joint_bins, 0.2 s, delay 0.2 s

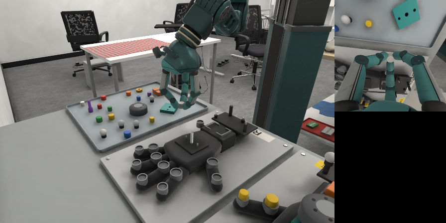R joints -71 1 108 -30 -82 -133, 244 305 70, 0 -1 -100, -94 -35 0, 12, tips 0 -15 152, 13 8 153, -11 6 152. Torso joints 779. Base. Camera 211 845 332, 12 -88 -47, -99 -12 -3

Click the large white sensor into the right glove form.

126 153 98 130 135 122 0 128 131 126 124 126 125 132 126 124 128 128 128 128
